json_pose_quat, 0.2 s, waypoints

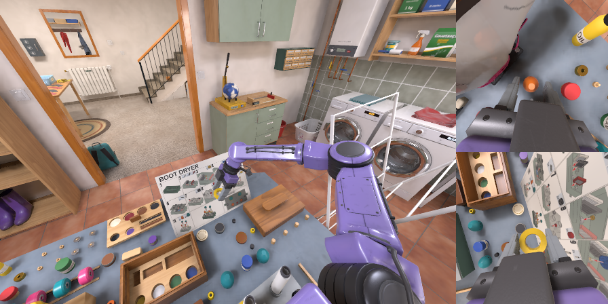R 535 -237 191, 5 42 -91, 99 -11 0, 54. L 588 609 45, 36 21 -91, 50 -87 0, 51. Base. Camera 126 -44 744, 69 -41 -59, -50 -86 0
{"right": {"position": [0.535, -0.237, 0.191], "rotation": [0.144, -0.728, -0.651, -0.162], "gripper": 0.054}, "left": {"position": [0.588, 0.609, 0.045], "rotation": [0.056, -0.944, -0.253, -0.206], "gripper": 0.051}, "base": [0.000, 0.000, 0.000]}

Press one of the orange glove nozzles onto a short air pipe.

{"right": {"gripper": 0.044}, "left": {"position": [0.596, 0.614, 0.024], "rotation": [0.056, -0.943, -0.253, -0.208]}}
